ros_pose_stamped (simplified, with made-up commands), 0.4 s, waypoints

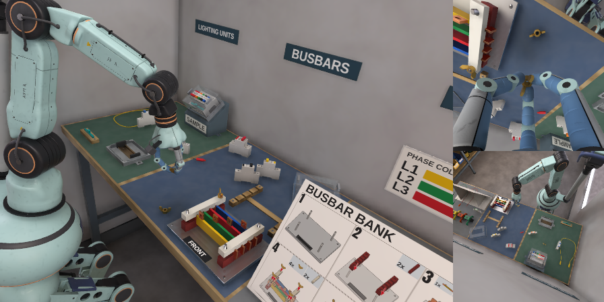R 260 -279 141, 12 -8 -99, 7 100 -7, 11, tips 0 -14 147, 10 6 146, -13 7 147. Base. Camera -172 -923 654, 61 61 -50, 74 -66 9
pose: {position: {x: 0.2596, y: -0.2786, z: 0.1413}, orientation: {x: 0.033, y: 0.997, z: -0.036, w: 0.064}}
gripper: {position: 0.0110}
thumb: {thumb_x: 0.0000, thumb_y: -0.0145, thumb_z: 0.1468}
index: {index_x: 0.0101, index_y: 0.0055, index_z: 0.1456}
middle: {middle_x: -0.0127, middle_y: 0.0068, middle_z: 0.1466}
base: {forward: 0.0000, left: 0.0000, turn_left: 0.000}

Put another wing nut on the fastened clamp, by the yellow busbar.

pose: {position: {x: 0.2297, y: -0.3783, z: 0.1298}, orientation: {x: -0.005, y: 1.000, z: -0.010, w: 0.010}}
gripper: {position: 0.0000}
thumb: {thumb_x: 0.0010, thumb_y: -0.0012, thumb_z: 0.1405}
index: {index_x: 0.0031, index_y: -0.0045, index_z: 0.1396}
middle: {middle_x: -0.0067, middle_y: -0.0022, middle_z: 0.1416}
